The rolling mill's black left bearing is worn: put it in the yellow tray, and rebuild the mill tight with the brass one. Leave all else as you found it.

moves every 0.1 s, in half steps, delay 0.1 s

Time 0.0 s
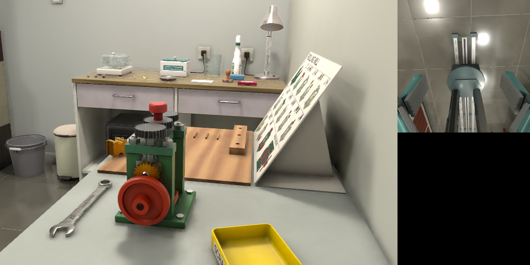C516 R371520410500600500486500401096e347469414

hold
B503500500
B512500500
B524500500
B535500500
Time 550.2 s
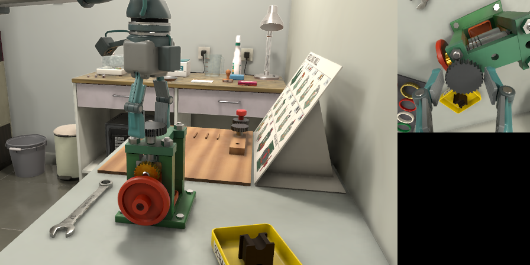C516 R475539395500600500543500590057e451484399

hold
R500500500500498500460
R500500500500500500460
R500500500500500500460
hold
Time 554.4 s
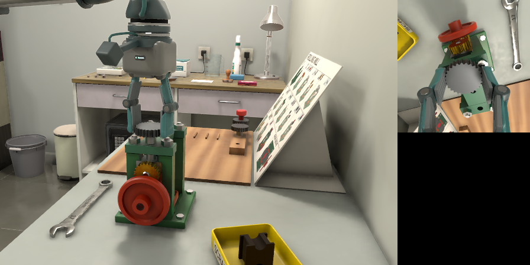C516 R475539395500600500414500552048e450484399

R500502502500632500500
R500502502500618500500
R500502502500600500510
R500502502500564500509
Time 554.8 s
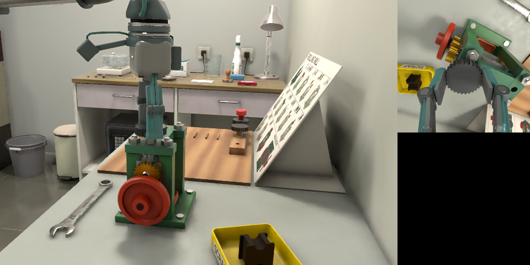C516 R475539395500600500473500596048e451484399

R500502500500532500500
hold
R500498500500496500500
R502500500500460500500
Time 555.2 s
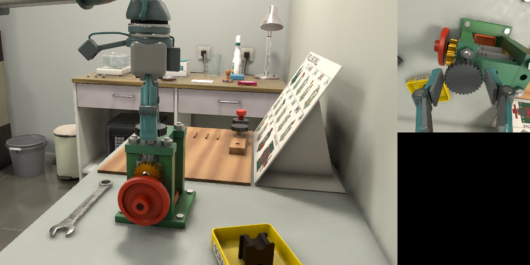C516 R475539395500600500494500600057e450484399

R502500500500420500500
R500500500500388500500
R500500500500374500500
R500500500500368500500
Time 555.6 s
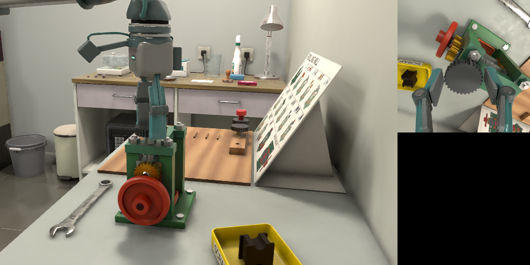C516 R475539395500600500449500586057e451484399

R500500500500366500500
R500500500500364500500
R500500500500364500500
R500500500500366502500
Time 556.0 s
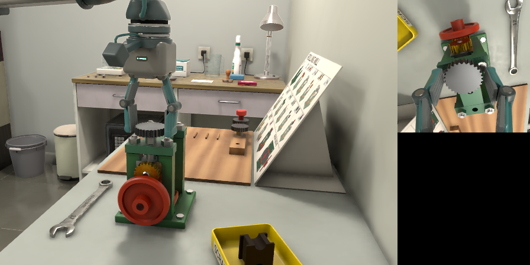C516 R475539395500600500403500523057e450484399

R500500500500366502500
R500500500500366500500
R500500500500366500500
R500500500500366500500
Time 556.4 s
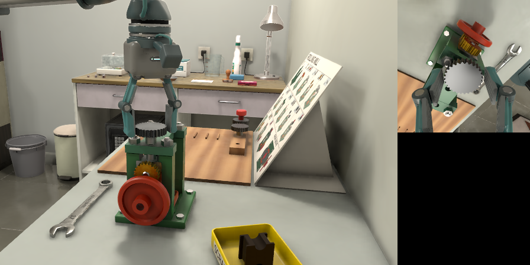C516 R475539395500600500416500446057e451484399

R500500500500364500500
R500500500500364500500
R500500500500366500500
R500500500500366500500
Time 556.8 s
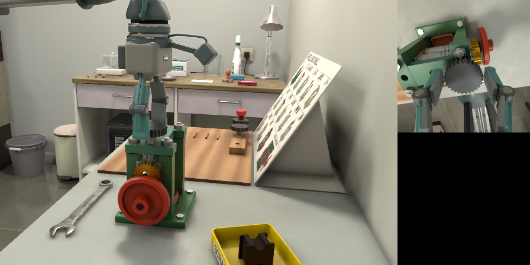C516 R475539395500600500481500402057e450484399

R500500500500366500500
R500500500500366500500
R500500500500366500500
R500500500500364500500
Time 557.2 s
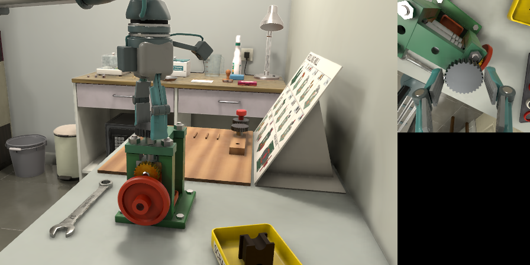C516 R475539395500600500557500418057e450484399

R500500500500364500500
R500500500500366500500
R500500500500366500500
R500500500500366500500
